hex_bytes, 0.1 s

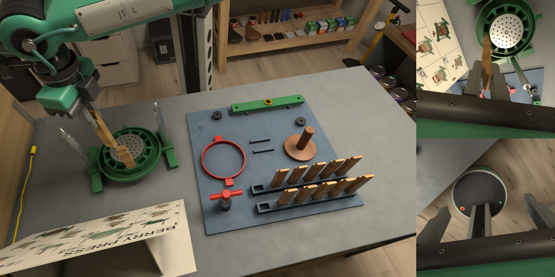R -378 354 667, 0 100 0, -95 0 30, 110. L -252 391 321, 0 100 1, 18 -1 98, 13. Base. Camera 684, -1 83 56, 100 2 0

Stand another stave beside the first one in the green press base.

80080080080080080000083D80A805800800800EFB800800800
